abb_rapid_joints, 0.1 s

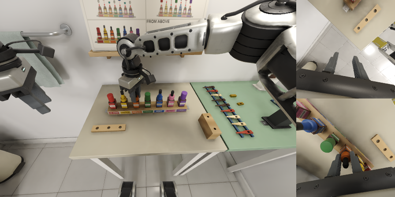R joints 106 2 -107 80 -70 77 13, 436 53 86, 0 1 -100, -87 50 0, 25. L joints 111 78 -89 125 107 -105 -8, 320 310 172, 0 0 -100, -84 -54 0, 39. Torso joints 368. Base. Head 0 45. Camera 121 0 393, 71 0 -71, 0 -100 0
T_ROB_R: MoveAbsJ [106.5,2.1,-106.7,80.1,-70.4,77.3,13.5], vmax, fine, tool0;
T_ROB_R: g_MoveTo 24.7;
T_ROB_L: MoveAbsJ [110.7,77.8,-88.6,125.4,106.6,-105.0,-7.7], vmax, fine, tool0;
T_ROB_L: g_MoveTo 39.2;
Set_torso [367.5];
Set_base [0.0,0.0,0.0];
Set_head [-0.2,45.0];

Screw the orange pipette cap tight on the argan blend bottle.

T_ROB_R: MoveAbsJ [106.5,2.1,-106.8,80.2,-70.4,77.2,14.3], vmax, fine, tool0;
T_ROB_R: g_MoveTo 13.5;
T_ROB_L: g_MoveTo 39.8;
Set_base [0.1,0.1,0.0];
